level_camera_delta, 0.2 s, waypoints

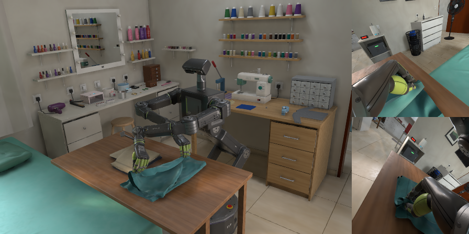R 30 819 1560, 14 97 -21, 55 -26 -79, 2, tips 14 30 124, 21 46 124, 2 47 126, -13 47 122, -27 49 109. L -257 754 1285, -30 88 -38, -54 17 82, 0, tips 14 -36 126, 21 -50 125, 5 -52 126, -13 -47 122, -28 -49 110. Base. Camera 1644, -2 34 94, 100 5 0

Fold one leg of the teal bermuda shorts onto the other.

R498503502500500500498t504527490i498486493m503492495r500500500l500500500 L487508507501501501500t502480494i499509496m500504498r500499500l500500500 B500500500
